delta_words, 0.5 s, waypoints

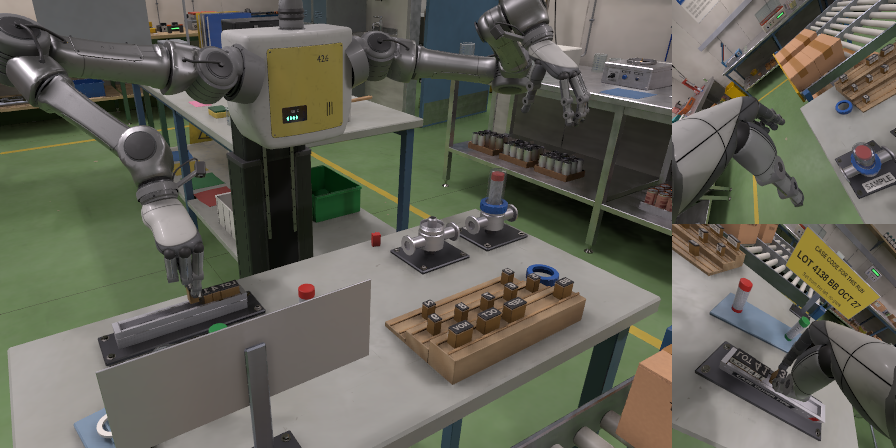R -244 470 737, 0 100 0, 52 0 -85, 5, tips 16 35 134, 17 64 136, 7 49 67, -11 47 60. L 451 275 1104, 0 100 0, -56 0 83, 104, tips 9 10 133, 25 -112 135, 7 -113 135, -11 -113 131. Base. Camera 548, 0 44 90, 100 1 0

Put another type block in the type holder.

R right 5 down 8 away 3 tipaway 0 close 5t499514496i503485495m500500501r500499500 L right 0 tipaway 0 B500500500
